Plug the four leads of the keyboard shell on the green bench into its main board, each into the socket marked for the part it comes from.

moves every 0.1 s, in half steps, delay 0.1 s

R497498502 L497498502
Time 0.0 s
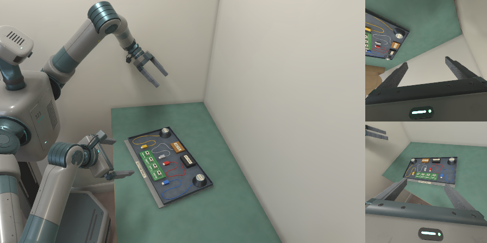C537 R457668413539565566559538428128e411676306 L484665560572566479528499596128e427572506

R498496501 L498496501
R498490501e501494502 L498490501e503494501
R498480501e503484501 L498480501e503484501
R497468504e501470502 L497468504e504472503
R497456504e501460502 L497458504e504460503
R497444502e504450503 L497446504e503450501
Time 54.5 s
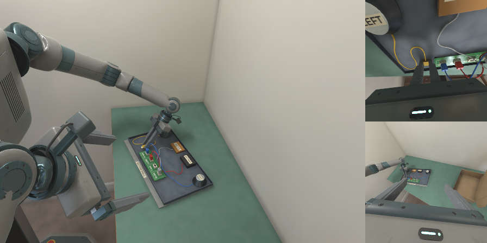C537 R479597338538565566559538428128e432606230 L467725490451583473548500413017e422638517

L533414507520500461500
L529408495524500457500
L523410480523500455500
L516422463525500454500
L512434452525500454500
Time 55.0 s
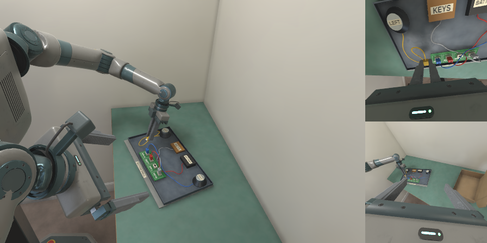C537 R479597338538565566559538428128e432606230 L473710490474596486548500412017e413628528

L508448441525500454500
L507462434525500454500
L506474428525500454500
L507482423524500452500
L510490419524500452500
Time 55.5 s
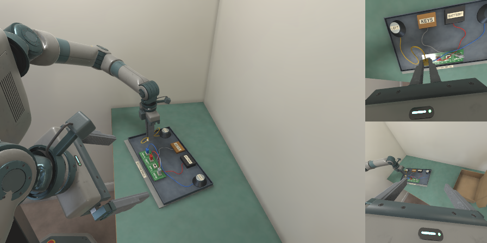C537 R479597338538565566559538428128e432606230 L475701478507600505548501412017e408627531

L509496417524500452500
L509502417524500452500
L508508420526500451500
L508518424526500451500
L507530430526500451500
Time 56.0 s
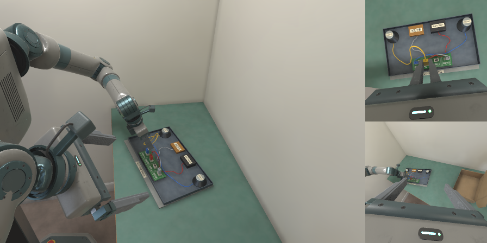C537 R479597338538565566559538428128e432606230 L477702464534592519548500412017e409637525

L508544441526500451500e492588424
L508554452526500451500e485582428
L511560471526500451500e477570438
L516560489525500454500e473560448
L523548503521500461500e479540462
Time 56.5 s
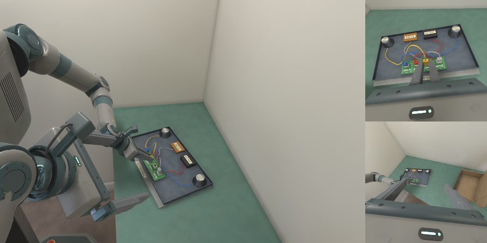C537 R479597337538565566559538428128e432606230 L479713454562570535549500413017e406656509

L525532511517502470500e489524476
L521516513
L512508509506502490500
hold
hold
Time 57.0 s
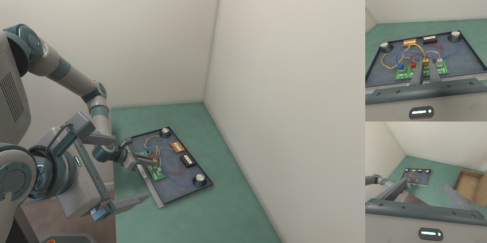C537 R479597338539565566559538428128e432606230 L483717456571558539548500412017e405659506

L498498501
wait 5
L498500501
L498502501
L498506501
L498508501
L498510501
